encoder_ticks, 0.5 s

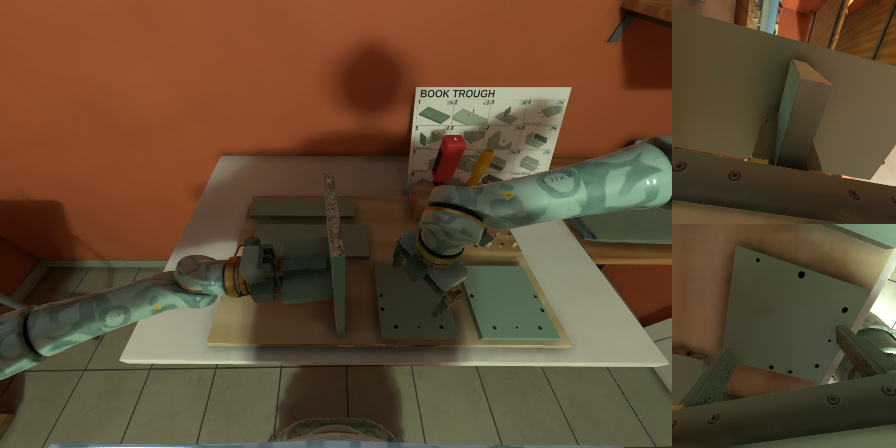R joints 106 38 -122 122 -120 75 -56, 382 -161 87, 0 0 -100, -87 -50 0, 110. L joints 41 51 -70 114 -25 30 146, 374 28 165, 10 -99 2, 0 2 100, 15. Torso joints 323. Base. Head 0 50. Camera 149 0 555, 64 0 -77, 0 -100 0
3254,2480,663,3440,681,2905,1409,110,2520,2633,1249,3350,1766,2394,3714,15,323,0,0,2048,2050,2617

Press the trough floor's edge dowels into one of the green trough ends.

3240,2477,652,3432,666,2889,1418,110,2519,2631,1248,3347,1765,2396,3713,0,324,0,0,2048,2050,2617
